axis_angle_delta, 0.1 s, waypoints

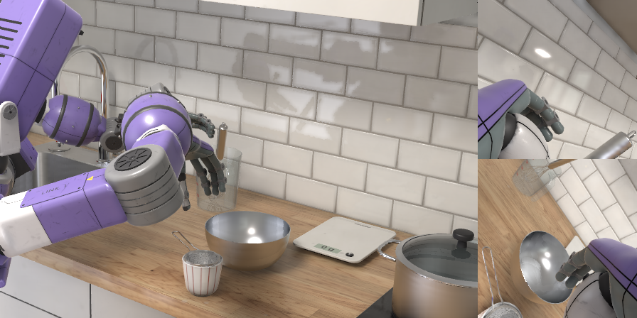R 481 65 200, 23 -18 -96, 58 81 -1, 84, tips 15 -3 124, 21 96 125, 4 96 126, -12 97 122. L 549 498 198, 78 -56 -27, -62 -62 -49, 45, tips 15 -17 124, 21 -77 126, 4 -77 125, -13 -78 122. Camera 282 -1371 730, 18 94 -30, 98 -18 4

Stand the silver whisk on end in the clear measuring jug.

right position: 0.0 0.0 0.0; rotation: 0.09 0.04 0.99 0.7; gripper: 8.4; thumb: 0.0 0.0 0.0; index: 0.0 0.0 0.0; middle: 0.0 0.0 0.0; ring: 0.0 0.0 0.0
left position: -2.7 1.5 2.0; rotation: 0.03 0.74 0.67 0.1; thumb: 0.0 0.0 0.0; index: 0.0 0.0 0.0; middle: 0.0 0.0 0.0; ring: 0.0 0.0 0.0
